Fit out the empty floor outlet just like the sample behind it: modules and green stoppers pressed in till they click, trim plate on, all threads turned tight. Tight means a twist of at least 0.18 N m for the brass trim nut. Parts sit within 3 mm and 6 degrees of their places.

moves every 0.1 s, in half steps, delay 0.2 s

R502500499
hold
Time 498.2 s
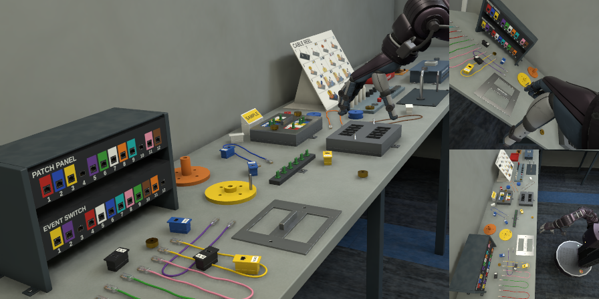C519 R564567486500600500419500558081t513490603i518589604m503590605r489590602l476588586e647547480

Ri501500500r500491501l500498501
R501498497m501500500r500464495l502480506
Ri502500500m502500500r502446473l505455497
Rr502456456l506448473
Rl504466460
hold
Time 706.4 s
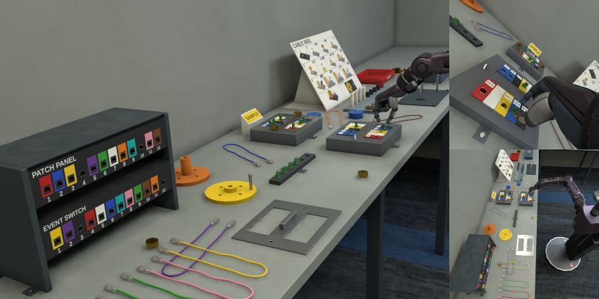C519 R614613635493600503419493558010t513524604i513558605m506537556r492535550l482535545e689559581

R390494436498496496500m500500502r500499504l500500502e432514517
R381498432m500500502r500500502l500500502e421512517
R382500429501496497500m500500502r500500501e412510512
R382500429501496497500r500500501e403514508
R382500429498496496500m500501501l500500501e397510502
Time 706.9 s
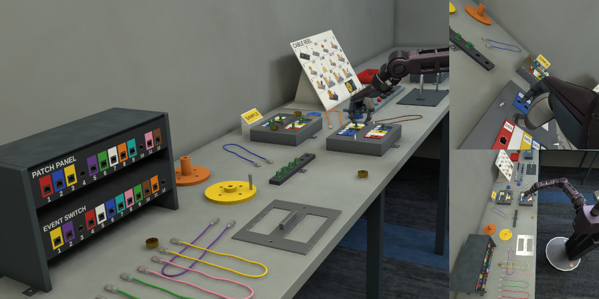C519 R590610621495600502417495556013t513522604i513558605m505536561r492534555l482533549e677562584

R382500431
R382500429499496498500
R383504428501496497500
R388510432501496497500
R398520438501498497500
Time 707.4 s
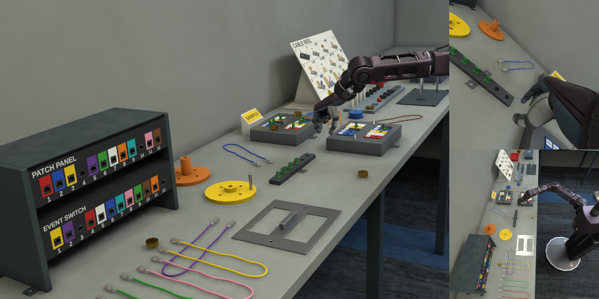C519 R561611605498600501415498553013t513522604i513558605m505537562r492534556l482533550e652564584

R416532447499498498500
R448540466
R477540483
R495524496
R501510497
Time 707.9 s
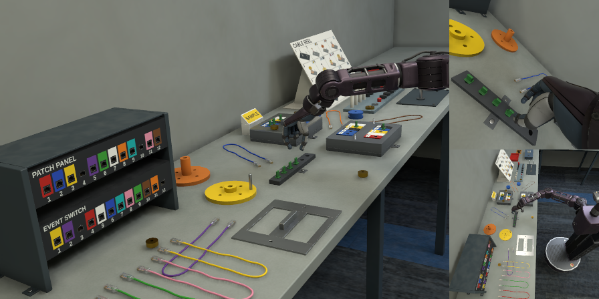C519 R541618593500600500415500552013t513522604i513558605m505537562r492534556l482533550e629568577

hold
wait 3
R504498498
hold
R504498498
hold
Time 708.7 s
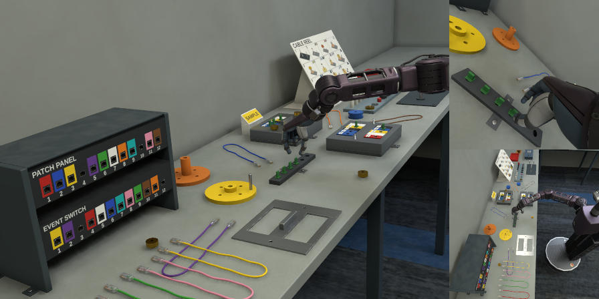C519 R541620593500600500414500552013t513522604i513558605m505537562r492534556l482533550e629570576

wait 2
R500510496500502500500t500504500i500497500
R499522494
R500528496i500497500
R501524497t500503500i500496500e496504497
R504514498t500503500
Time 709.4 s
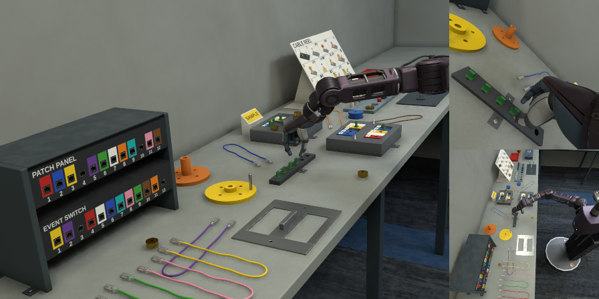C519 R541622593500600500415500552010t513524604i513556605m505537562r492534556l482533550e628571576

R503504496i500496500
Rt499503500i500496500
Rt499503500i500496500
Rt500503500i501496500
Rt500503500i500496500
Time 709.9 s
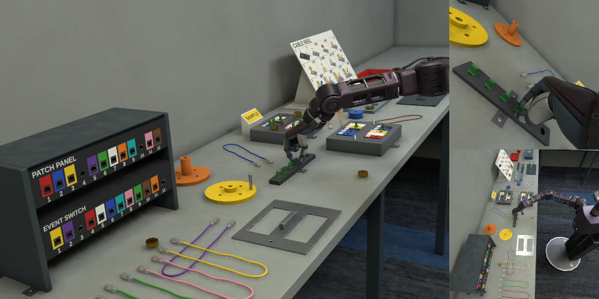C519 R541626592500600500415500553003t513528604i513551605m505537562r492534556l482533550e628572576

Rt500503500i500496500
R501494497t500503500i500496500
R501476497
R501452497t501503499i501496498m500500499r500500499
R501422497t501507498i501493497m500500497r500500497l500500498
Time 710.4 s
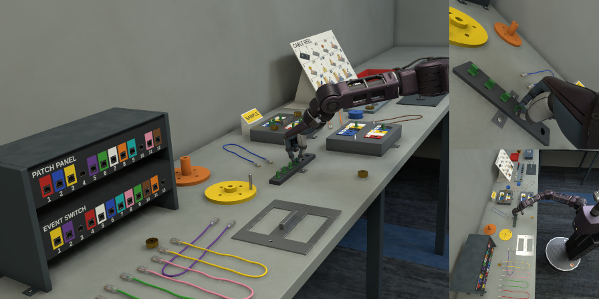C519 R541626592500600500415500553000t512532604i514546606m505537562r492534556l482533550e628571576

R508406503l501500498
R545430522500502500500t501508498i501493498m500500497
R588466547500506500500m500500497r500500498l501500498
R618492562501506502500r500500498
R625498566501506502500i501492497m500500497r500500498l500500498
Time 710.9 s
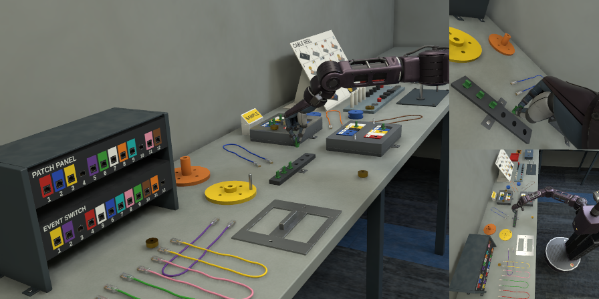C519 R544610594500600500415500553000t513533604i514545605m505537559r492534553l482533548e632565578

R621498563501506502500
R620500561503506501500m500500498r500500498l500500498
R620498561501506502500
R621498563501506502500
R619500564501506502500
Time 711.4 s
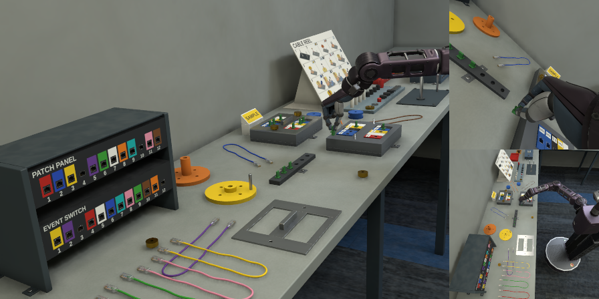C519 R573609610498600501418498558000t513533605i514545605m505537556r492534550l482533545e660564585

R617502563501506502500m500501499r499501499l500501499
R607506557
R594510550501504502500
R564522532
R533528516
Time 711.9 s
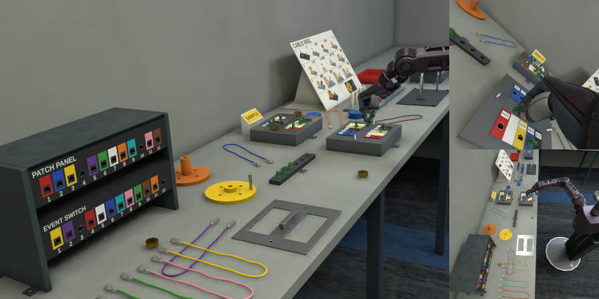C519 R602609625496600502421496561000t513533605i514545605m505538554r491534549l482534544e683560583

R509524504502502499500
hold
hold
R501498497
hold
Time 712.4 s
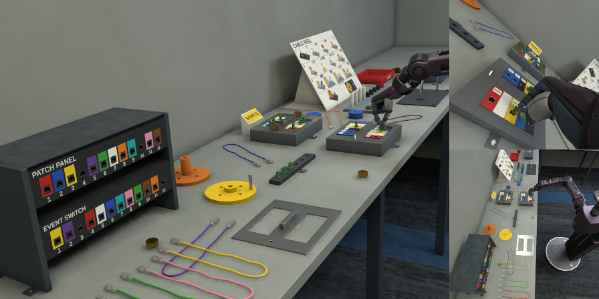C519 R610614630496600503422495563000t513533605i514545605m505538554r491534548l482534544e688559582

R501498497500496500500
R500500496500492500500
R500500496500492500500
R500502496
R498504496
R498506496
